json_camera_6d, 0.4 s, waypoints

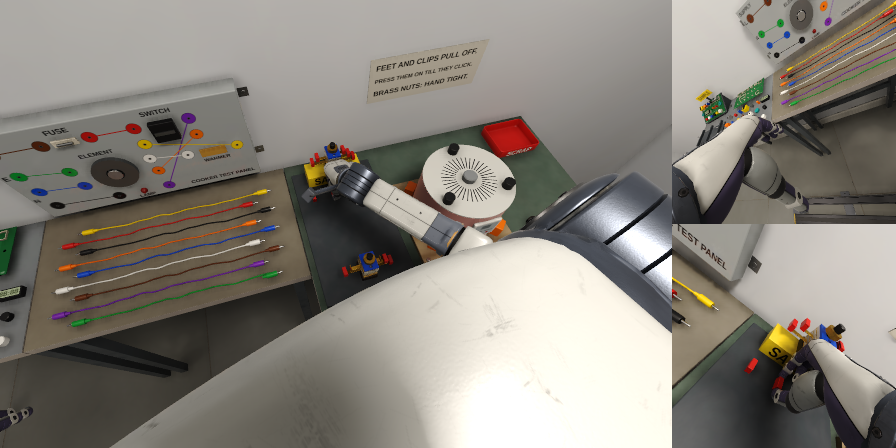R -6 -89 876, -4 40 91, -29 -88 38, 7, tips 15 31 125, 15 63 126, 6 43 74, -10 40 66, -21 39 59. L -465 343 488, 0 50 87, 56 72 -41, 96, tips 15 12 123, 21 -106 124, 4 -106 125, -13 -107 122, -28 -104 102. Base. Head -34 60. Camera 1526, 0 -50 -87
{"right": {"position": [-0.006, -0.089, 0.876], "rotation": [-0.955, 0.255, -0.152, -0.295, -0.878, 0.377], "gripper": 0.007, "thumb": [0.015, 0.031, 0.125], "index": [0.015, 0.063, 0.126], "middle": [0.006, 0.043, 0.074], "ring": [-0.010, 0.040, 0.066], "little": [-0.021, 0.039, 0.059]}, "left": {"position": [-0.465, 0.343, 0.488], "rotation": [0.828, -0.487, 0.278, 0.561, 0.719, -0.411], "gripper": 0.096, "thumb": [0.015, 0.012, 0.123], "index": [0.021, -0.106, 0.124], "middle": [0.004, -0.106, 0.125], "ring": [-0.013, -0.107, 0.122], "little": [-0.028, -0.104, 0.102]}, "base": [0.000, 0.000, 0.000], "head": [-0.594, 1.052]}

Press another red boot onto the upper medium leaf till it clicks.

{"right": {"position": [-0.006, -0.089, 0.876], "rotation": [-0.955, 0.255, -0.152, -0.294, -0.878, 0.376], "gripper": 0.000, "thumb": [0.017, 0.053, 0.117], "index": [0.019, 0.042, 0.118], "middle": [0.006, 0.043, 0.071], "ring": [-0.010, 0.040, 0.063], "little": [-0.021, 0.039, 0.057]}, "left": {"position": [-0.465, 0.343, 0.488], "rotation": [0.828, -0.487, 0.278, 0.561, 0.719, -0.411], "gripper": 0.096, "thumb": [0.015, 0.012, 0.123], "index": [0.021, -0.106, 0.124], "middle": [0.004, -0.106, 0.125], "ring": [-0.013, -0.107, 0.122], "little": [-0.028, -0.104, 0.102]}, "base": [0.000, 0.000, 0.000], "head": [-0.596, 1.050]}
